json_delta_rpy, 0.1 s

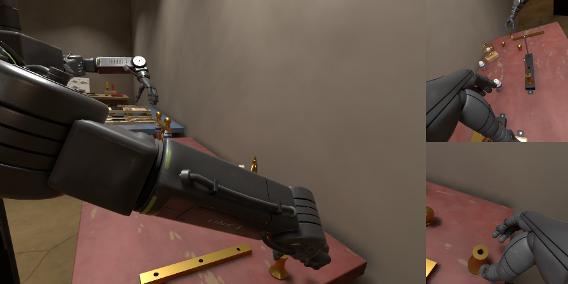R 618 -393 69, 0 43 -90, 100 0 0, 45, tips 13 10 104, 20 68 106, 5 68 105, -9 34 55, -18 32 50. L 370 422 277, -22 -19 -95, -65 76 0, 81, tips 13 10 103, 18 -89 104, 3 -90 105, -11 -90 102, -24 -88 86. Camera 336 -674 386, 33 91 -27, 94 -32 7

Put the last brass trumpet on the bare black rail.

{"right": {"position": {"x": -0.2, "y": 3.7, "z": -7.3}}}
